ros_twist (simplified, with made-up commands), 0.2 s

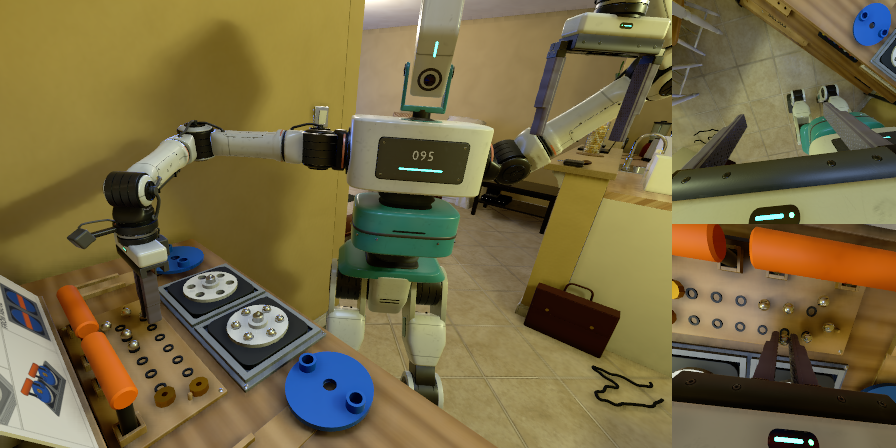R 352 -543 844, 1 0 -100, -64 -76 0, 17. L 294 220 1249, 0 0 -100, 0 -100 0, 128. Base. Camera 866 -182 1272, -93 0 -37, -3 100 7

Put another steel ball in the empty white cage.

right_twist: {linear: {x: -0.110, y: 0.071, z: 0.100}, angular: {x: 0.00, y: 0.00, z: 0.00}}
right_gripper: {position: 0.012}
left_twist: {linear: {x: 0.000, y: 0.000, z: 0.000}, angular: {x: 0.00, y: 0.00, z: 0.00}}
left_gripper: {position: 0.128}
cmd_vel: {linear: {x: 0.000, y: 0.000}, angular: {z: 0.00}}
